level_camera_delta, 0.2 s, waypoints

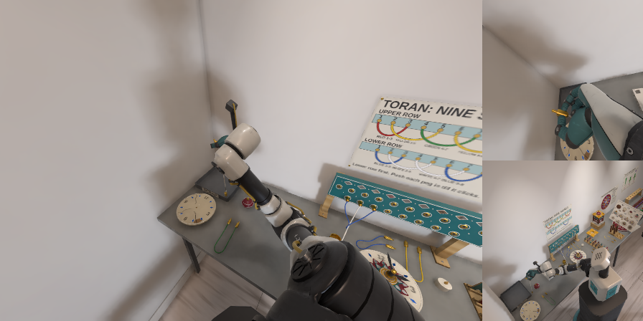R -95 307 530, -80 45 39, 55 32 77, 1, tips 17 34 106, 19 57 108, 7 45 63, -10 42 56, -22 42 51. Base. Head -45 35. Camera 717, 0 58 82, 100 0 0

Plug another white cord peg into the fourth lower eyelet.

R500500500500501500499t502507497i501493496m500500500r499501499l500500500 B497504401
